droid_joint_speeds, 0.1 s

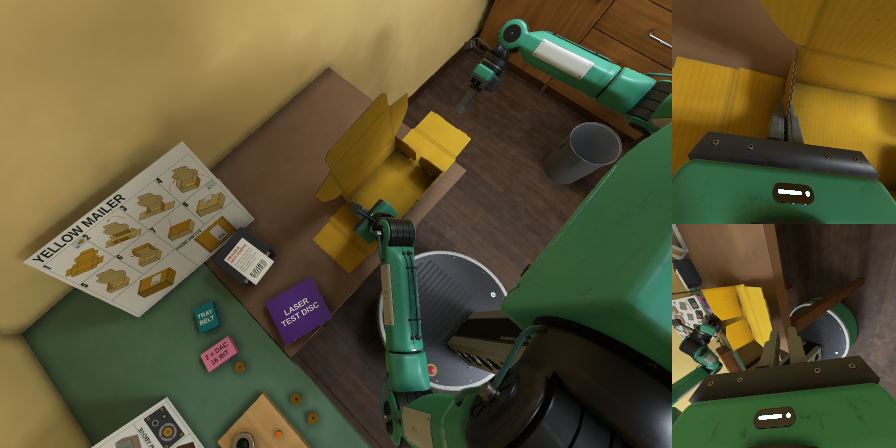R joints -1 41 -2 89 85 -87 -1, 454 -371 883, 0 70 -71, 0 -71 -70, 14. L joints -4 15 -42 107 -14 -62 53, 459 55 829, 62 -13 -78, 1 -99 17, 3. Torso joints 811. Base. Camera 267 288 1694, 24 -18 -95, -72 -70 -6

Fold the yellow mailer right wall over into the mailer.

[0.00, -0.15, -0.14, 0.07, -0.15, 0.14, 0.09, 0.88, -0.03, -0.03, 0.03, -0.01, -0.06, 0.08, 0.07, 1.00, 0.000, 0.000, 0.000, 0.00]
